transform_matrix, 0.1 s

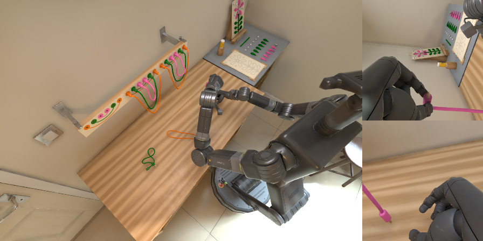R 526 18 67, 12 70 -71, 98 -18 0, 18, tips 15 24 124, 15 70 126, 7 44 74, -10 40 66, -22 39 59. L 503 92 331, 71 -18 -68, 0 97 -26, 2, tips 14 -35 125, 16 -59 126, 7 -45 63, -10 -43 56, -22 -42 51. Base. Camera 61 583 1100, 40 -26 -88, -58 -82 -2
right matrix: 0.124 0.984 0.125 0.526 0.696 -0.176 0.696 0.018 0.707 0.001 -0.707 0.067; gripper: 0.018; thumb: 0.015 0.024 0.124; index: 0.015 0.070 0.126; middle: 0.007 0.044 0.074; ring: -0.010 0.040 0.066; little: -0.022 0.039 0.059
left matrix: -0.704 -0.001 0.710 0.503 -0.185 0.966 -0.182 0.092 -0.685 -0.260 -0.680 0.331; gripper: 0.002; thumb: 0.014 -0.035 0.125; index: 0.016 -0.059 0.126; middle: 0.007 -0.045 0.063; ring: -0.010 -0.043 0.056; little: -0.022 -0.042 0.051
base: 0.000 0.000 0.000

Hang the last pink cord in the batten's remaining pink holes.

right matrix: 0.124 0.984 0.124 0.528 0.710 -0.176 0.682 0.029 0.693 0.004 -0.721 0.068; index: 0.015 0.070 0.125; middle: 0.006 0.044 0.073
left matrix: -0.704 -0.001 0.710 0.503 -0.186 0.966 -0.182 0.092 -0.685 -0.260 -0.680 0.331; gripper: 0.000; thumb: 0.015 -0.043 0.122; index: 0.017 -0.051 0.123; little: -0.021 -0.042 0.051
